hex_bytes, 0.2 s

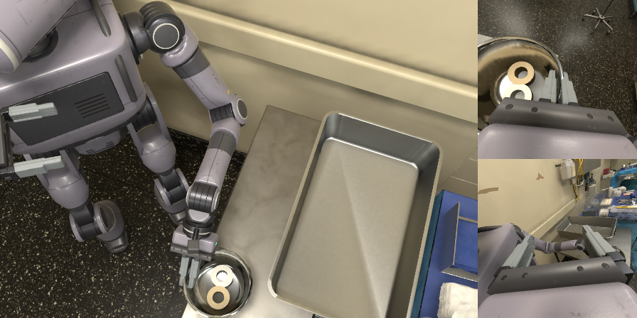R -328 692 374, 96 11 27, 26 6 -96, 94. L -124 1075 197, -19 65 -74, -96 1 26, 11. Camera 1136, 0 90 43, 100 1 0

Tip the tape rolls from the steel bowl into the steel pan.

8008008008008008000008078027FB800800800FFF
